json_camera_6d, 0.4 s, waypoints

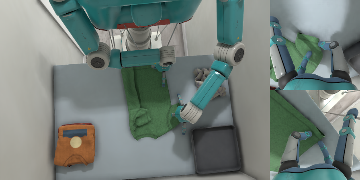R 135 -118 1136, -1 13 99, 99 -10 2, 28, tips 0 -21 123, 92 0 112, 0 21 123, -97 0 108. L 230 122 1103, 1 13 99, 99 -11 0, 28, tips 0 21 123, 96 0 108, 0 -21 123, -96 0 109. Base. Camera 1932, 0 -13 -99
{"right": {"position": [0.135, -0.118, 1.136], "rotation": [-0.105, -0.986, 0.127, 0.994, -0.104, 0.019], "gripper": 0.028, "thumb": [0.000, -0.021, 0.123], "index": [0.092, 0.000, 0.112], "middle": [0.000, 0.021, 0.123], "ring": [-0.097, 0.000, 0.108]}, "left": {"position": [0.230, 0.122, 1.103], "rotation": [-0.107, -0.985, 0.135, 0.994, -0.107, 0.005], "gripper": 0.028, "thumb": [0.000, 0.021, 0.123], "index": [0.096, 0.000, 0.108], "middle": [0.000, -0.021, 0.123], "ring": [-0.096, 0.000, 0.109]}, "base": [0.000, 0.000, 0.000]}

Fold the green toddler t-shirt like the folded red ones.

{"right": {"position": [0.134, -0.117, 1.143], "rotation": [-0.105, -0.986, 0.128, 0.994, -0.103, 0.018], "gripper": 0.028, "thumb": [0.000, -0.021, 0.123], "index": [0.096, 0.000, 0.108], "middle": [0.000, 0.021, 0.123], "ring": [-0.097, 0.000, 0.109]}, "left": {"position": [0.231, 0.123, 1.111], "rotation": [-0.108, -0.985, 0.135, 0.994, -0.108, 0.004], "gripper": 0.028, "thumb": [0.000, 0.021, 0.123], "index": [0.097, 0.000, 0.108], "middle": [0.000, -0.020, 0.123], "ring": [-0.095, 0.000, 0.109]}, "base": [0.000, 0.000, 0.000]}
